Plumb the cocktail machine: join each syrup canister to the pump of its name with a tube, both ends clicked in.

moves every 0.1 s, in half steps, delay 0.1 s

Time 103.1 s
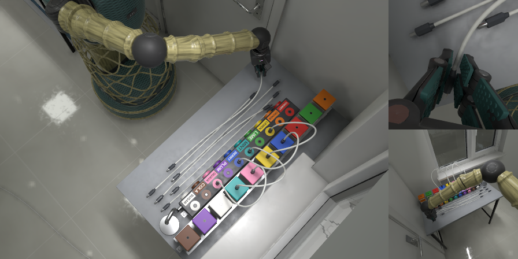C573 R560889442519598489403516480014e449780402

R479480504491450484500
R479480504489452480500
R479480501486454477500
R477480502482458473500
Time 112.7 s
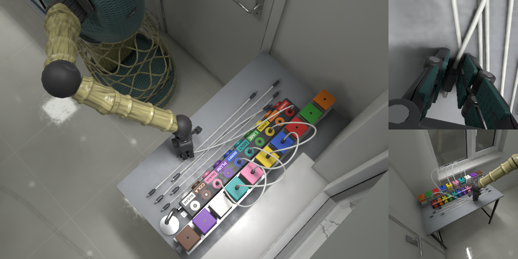C573 R479904349506598480531479407022e388765370

hold
hold
hold
hold
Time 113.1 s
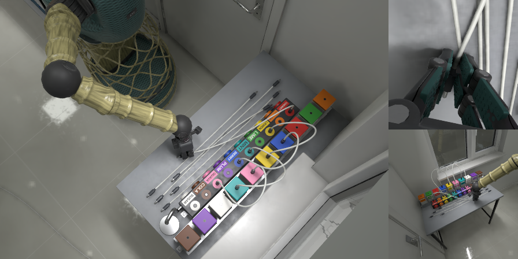C573 R479904349506598480531479407014e388765370

hold
R504474504
R511448509499502499500e490470515
R531426521495510489500e496450534
R547420532489516477500e510434551
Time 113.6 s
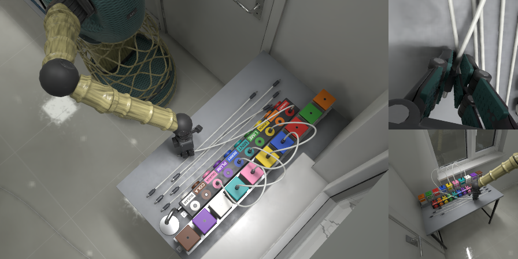C573 R481897350508597479529477407014e387759374

R560426540484520468500e528424570
R567436544481522463500e549420586
R567448544483522464500
R564456544484520466500e541458561
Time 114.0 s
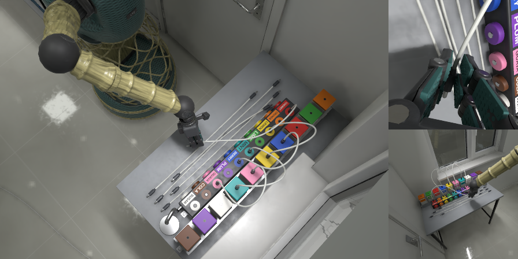C573 R494882359526590465508462408014e396743391

R565460543485518464500e506502500
R572458544486516459500e492528469
R579456546486516453500
R586458551487516449500
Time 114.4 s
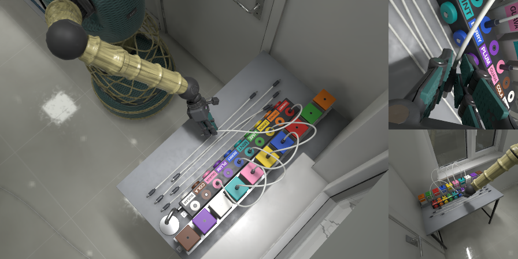C573 R508873368543576452484453413014e398746389

R591458552489514447500
R586466548490512449500
R588468546493512449500
R591470546494512447500
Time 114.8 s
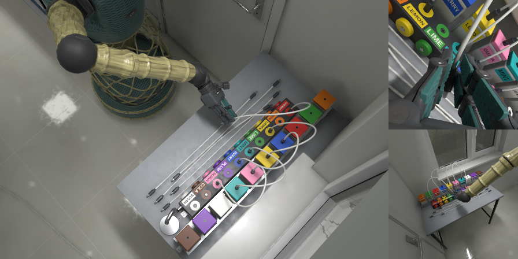C573 R527865379562552441459458419014e407758383

R592472545494512447500
R592474542497512448500e583566504
R594478538499512449500e586566512
R597480532500510448500e589574518
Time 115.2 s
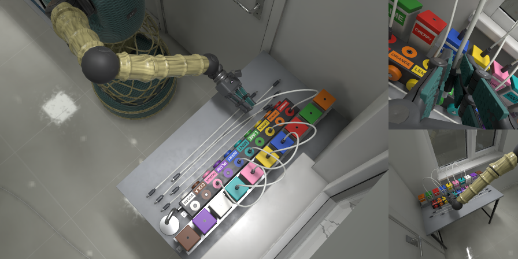C573 R547859389571526435440476424014e424771384

R598486520501510452500
R598494498501510460500
R591500474499508473500
R581502448499504487500
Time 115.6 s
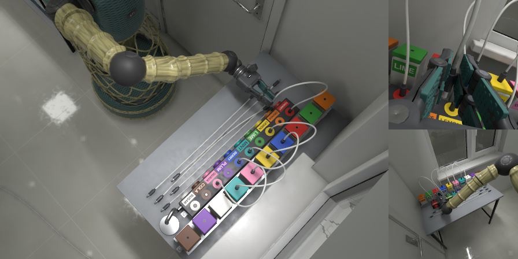C573 R568856392571504430430497429014e440786389

R573502431
R569502424e521532505
R563502430e521528508
R551500443e518524508
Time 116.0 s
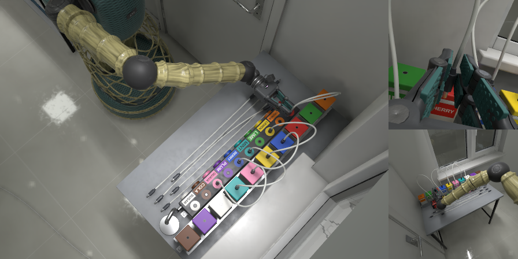C573 R584856378571501429429500429014e445794390

R532502461e513518505
R513502479
hold
hold
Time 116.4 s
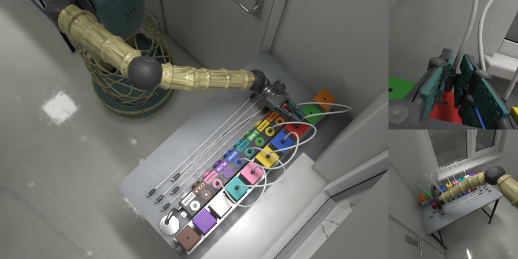C573 R590856372571501429429500429014e447796391

hold
hold
hold
hold
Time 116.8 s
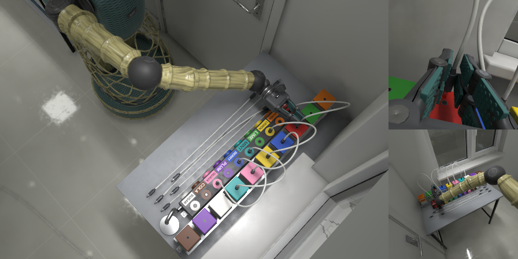C573 R590857372571501429429499429014e447796391

hold
hold
hold
hold
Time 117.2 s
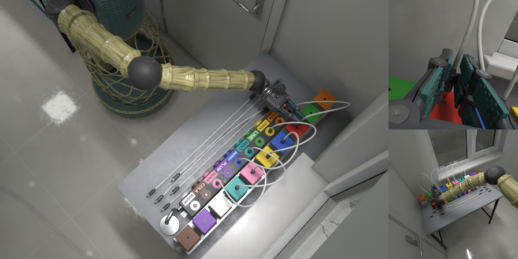C573 R590857372571501429429499429014e447796391

hold
R499508499500500497500
R497516497
R497520497499500499500
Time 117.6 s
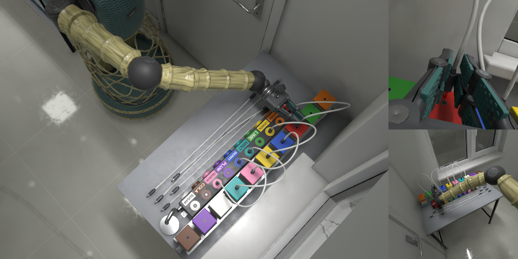C573 R590858372571501429429500429014e447798390

R499520499
R500520500500500500500
R500522500501500501500
R501528499503500503500
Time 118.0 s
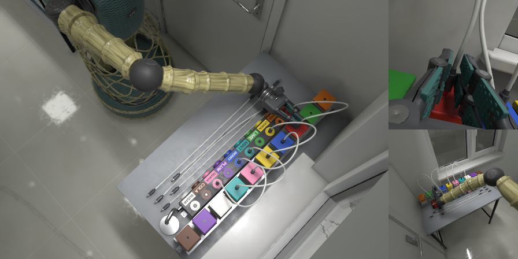C573 R589861371570500429429500430014e447800390

R503536500504500504500
R503538500
R503544500505498506500
R503544500
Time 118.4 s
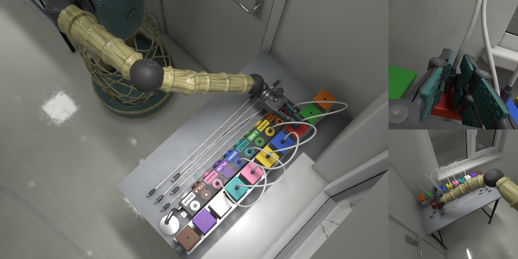C573 R589863371570500429429500430014e448802390

R501532499
R503516500503500503500
R501500501501500501500
R501496501500500500500
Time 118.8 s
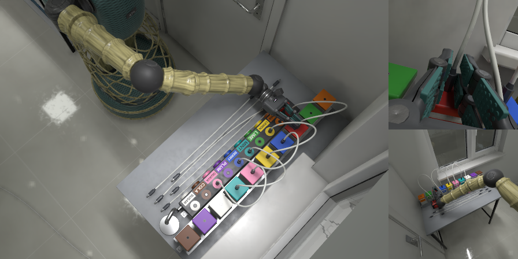C573 R589864371570500429429500430014e448802390

hold
hold
hold
R499500501
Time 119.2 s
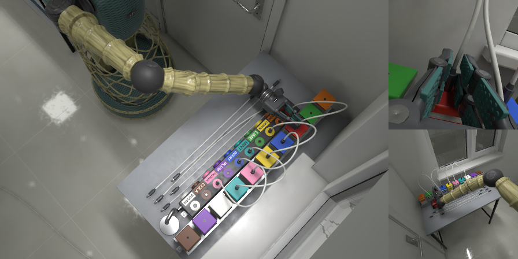C573 R590864371570500429429500430014e448801390

hold
hold
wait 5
R500498500500500500510
R499498501500500500508
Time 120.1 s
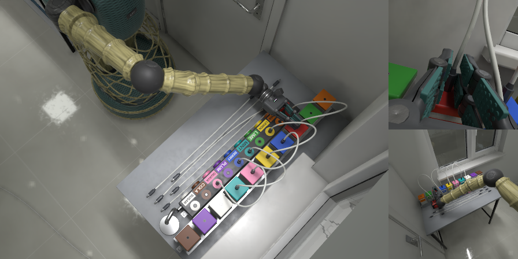C573 R589864371570500429429500430015e448802390

R500496503
hold
hold
hold
R496500504
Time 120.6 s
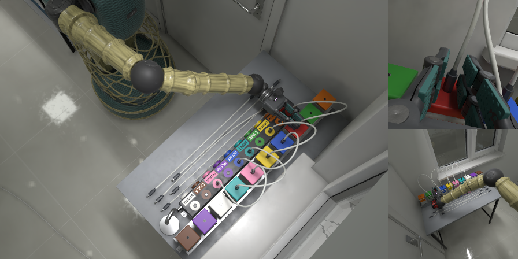C573 R589863371570500429429500430022e448801390

R481500518
R466498534
R448498552
R436498566
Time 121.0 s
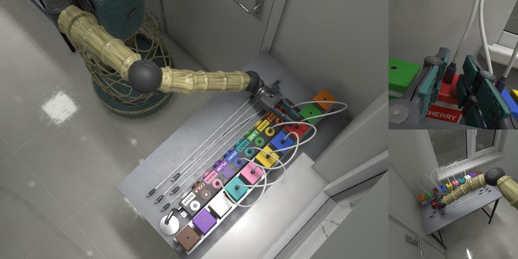C573 R581863380571500429429500429022e445798388

R430498572e480468494
R434498567504498499500e480470494
R452500551516492502500
R468502530530486505500
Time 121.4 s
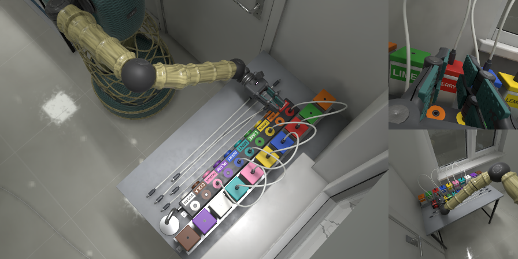C573 R569864392573504431431503427022e440792386

R477502519541480508500
R478504521545478513500
R478504526545478515500
R479506528546480520500
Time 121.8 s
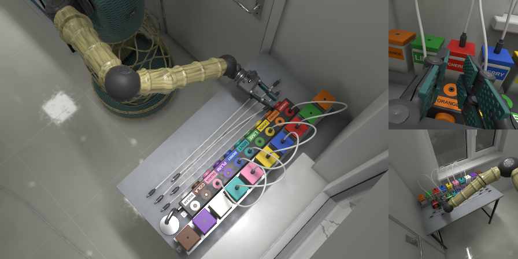C573 R564865396580529447441521422022e426789376

R481508526546484525500e451464483
R479510525543488528500e466454499
R482510528543496531500e481450512
R484512526541504535500
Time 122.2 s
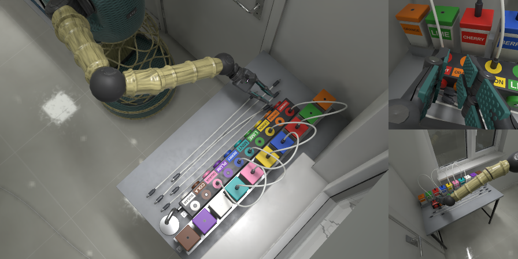C573 R560867402575558467441534427022e419781375

R484516526537512536500
R485518525533522535500
R487522524530530532500
R487524521526536530500
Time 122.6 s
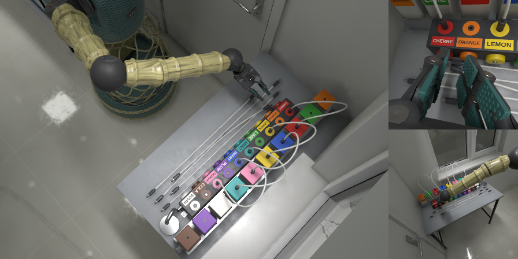C573 R557871407553581476423534446022e423775381

R488528519523540528500
R490526518521542525500
R492528515519544520500
R493530513516546517500
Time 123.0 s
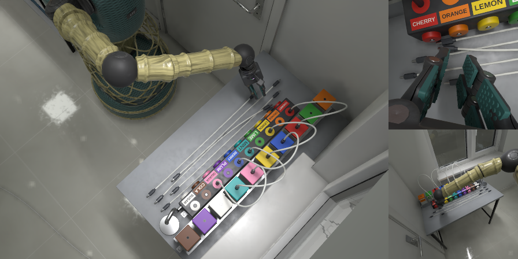C573 R554877411530592477406525478022e431778386

R493532510517548515500
R495530510517550512500
R494530508515550510500
R494532508517548509500
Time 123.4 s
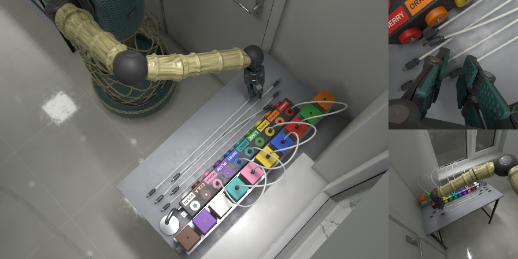C573 R553885413512598482403516521022e438783389

R494530505517548506500
R493530504515550505500
R494532505516550502500
R497530506514548500500
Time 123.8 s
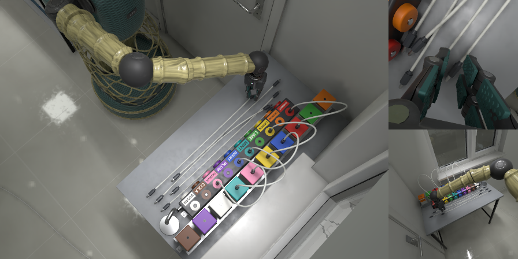C573 R552891414505599490415510552022e441788389

R497524503514540500500
R497518503510530499500
R499508501504516499500
hold
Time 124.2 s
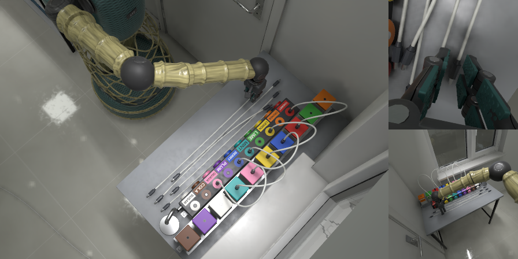C573 R551895414504600496429505570022e441791388

R500498500500500500500
hold
R499504501
R491522508496500493500
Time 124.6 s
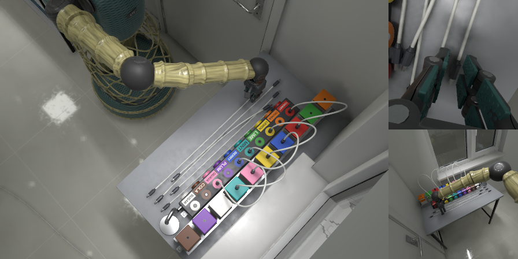C573 R551895414504600496429505570022e441791388

R487540512492500488500
R491540505
R500532500
R501524499
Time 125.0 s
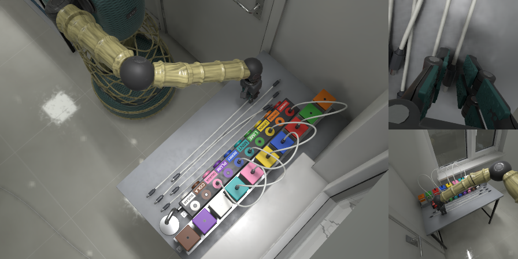C573 R550903416509599492430511570022e442792388

R500514500
hold
hold
R500500500499500499478
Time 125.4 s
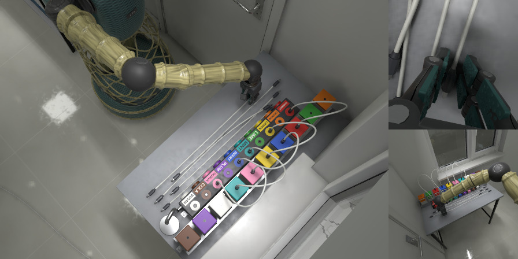C573 R550905415509599492430512570022e442793388

hold
hold
hold
hold
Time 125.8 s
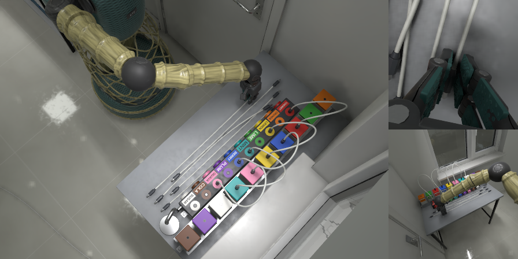C573 R550905415509599492430512570014e442792388

hold
R500488500
R499476499499498501500
R499466496493486504500
R497460491486470508500
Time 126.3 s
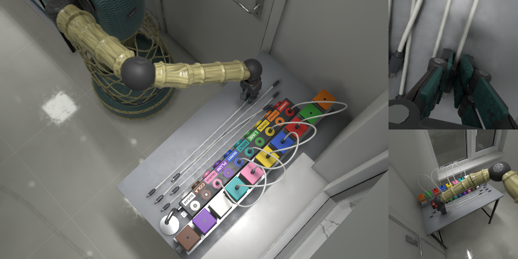C573 R550901415509599491428512569014e441790388

R497458489481460509500
R495460486477454508500
R493462481476452506500
R492462477476452504500
